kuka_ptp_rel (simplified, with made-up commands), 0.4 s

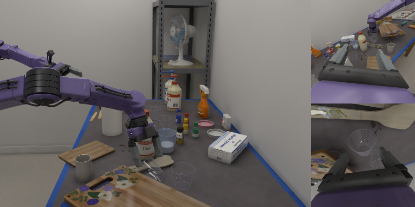R joints 120 49 38 78 67 84 -103, 586 -482 895, 8 -39 -92, 98 20 0, 94. L joints 125 58 59 129 108 0 -26, 476 8 1108, 42 -89 -20, -87 -33 -36, 83. Torso joints 705. Camera 97 -1255 1391, 53 79 -30, 84 -55 1

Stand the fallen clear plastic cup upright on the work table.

R: PTP_REL {A1 -4.51, A2 -0.35, A3 0.55, A4 -2.95, A5 0.40, A6 -3.95, A7 1.15}
L: PTP_REL {A1 0.06, A2 0.03, A3 -0.05, A4 0.05, A5 0.00, A6 -0.02, A7 0.01}
